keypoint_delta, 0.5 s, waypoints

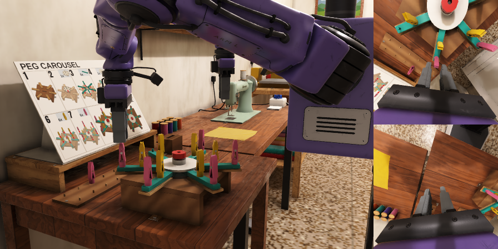R 126 130 1091, 0 100 0, 7 0 -100, 24. L -157 182 739, -1 100 1, 6 1 -100, 24. Base. Camera 346, 0 21 98, 100 1 0

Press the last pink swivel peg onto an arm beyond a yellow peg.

R501500501498500499498500499 L455488541518500503484500494 B500500500
